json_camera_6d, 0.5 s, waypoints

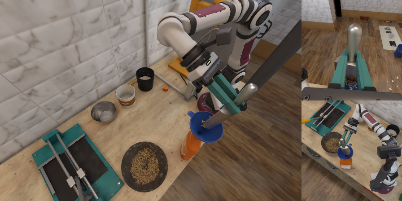R 211 12 343, 68 73 7, -65 65 -40, 17. Camera 749, 2 -58 -81
{"arm": {"position": [0.211, 0.012, 0.343], "rotation": [0.336, -0.225, -0.915, -0.650, 0.647, -0.397], "gripper": 0.017}}

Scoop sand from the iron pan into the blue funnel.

{"arm": {"position": [0.213, 0.015, 0.341], "rotation": [0.334, -0.229, -0.914, -0.654, 0.641, -0.400], "gripper": 0.000}}
